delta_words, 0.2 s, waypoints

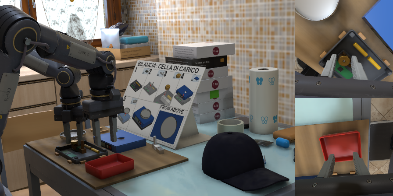R -140 357 1175, 0 100 0, -82 0 -58, 40. L -272 417 1383, 0 100 0, 96 0 -27, 33. Base. Camera 465, -1 20 98, 100 5 0

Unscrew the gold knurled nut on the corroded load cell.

R away 1 tipaway 0 L right 0 cw 28 B500500499
